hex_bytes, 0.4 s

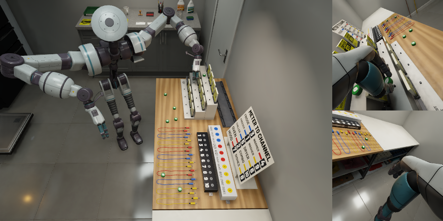R -409 1096 853, 0 100 0, 50 0 -86, 119, tips 21 -14 152, 30 130 154, 6 130 155. L 275 1178 1516, 0 100 -4, -2 4 100, 19, tips 21 -36 153, 30 -74 155, 6 -76 154. Base. Camera 2194, 1 73 68, 100 -1 0

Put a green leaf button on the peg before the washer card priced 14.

80080080080080080000080080080080080080080080080080480396D7EF80A800F79800800800800800800800800800800800800
